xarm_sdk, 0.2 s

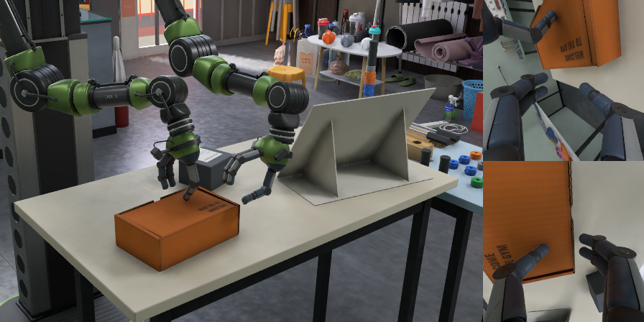R 519 49 900, -17 -2 -99, -98 -12 17, 46, tips 0 -31 145, 12 32 147, -12 32 147. L 662 119 936, -8 -80 -60, 28 56 -78, 48, tips 0 34 146, 12 -32 146, -12 -32 146. Base. Camera 1690 -741 1555, -71 60 -38, 63 77 3
right.set_servo_cartesian([519.4, 49.2, 899.7, 170.2, 0.2, -83.1])
right.set_gripper_position(311)
right.move_thumb(0.0, -31.4, 145.1)
right.move_index(11.5, 31.8, 146.5)
right.move_middle(-11.5, 31.7, 146.8)
left.set_servo_cartesian([662.4, 119.0, 936.1, -127.3, 10.3, 166.7])
left.set_gripper_position(325)
left.move_thumb(0.0, 33.6, 145.7)
left.move_index(11.5, -31.7, 146.4)
left.move_middle(-11.5, -31.7, 146.5)
base.move(0.0, 0.0, 0.0)

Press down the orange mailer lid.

right.set_servo_cartesian([519.5, 48.7, 898.3, 170.1, 0.2, -83.2])
right.set_gripper_position(331)
right.move_thumb(0.0, -34.5, 146.2)
right.move_index(11.5, 31.2, 146.6)
right.move_middle(-11.5, 31.8, 146.5)
left.set_servo_cartesian([662.3, 118.0, 936.6, -127.3, 10.3, 166.7])
left.move_thumb(0.0, 33.5, 145.8)
left.move_index(11.5, -31.0, 146.3)
left.move_middle(-11.5, -32.6, 146.6)
base.move(0.1, 0.0, 0.0)
